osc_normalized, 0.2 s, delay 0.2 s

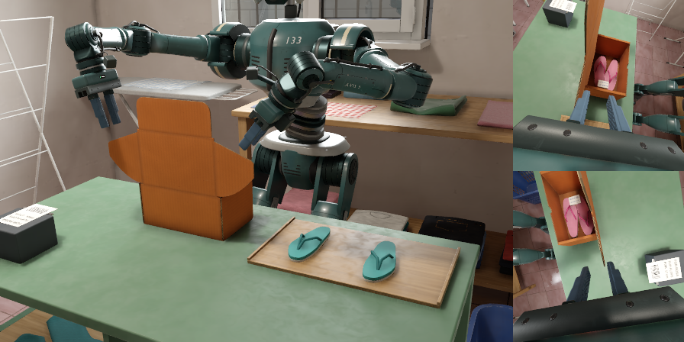R 602 -192 259, -3 28 -96, 100 9 0, 32. L 542 183 240, 6 -63 -77, -100 -8 0, 32. Base. Camera 1489 821 565, -79 -52 -33, -54 84 -3

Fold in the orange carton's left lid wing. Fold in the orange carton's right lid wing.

[0.011, 0.028, -0.012, 0.000, 0.000, 0.000, 0.43, 0.039, 0.003, 0.009, -0.014, -0.003, -0.002, 0.43, 0.000, 0.000, 0.000]
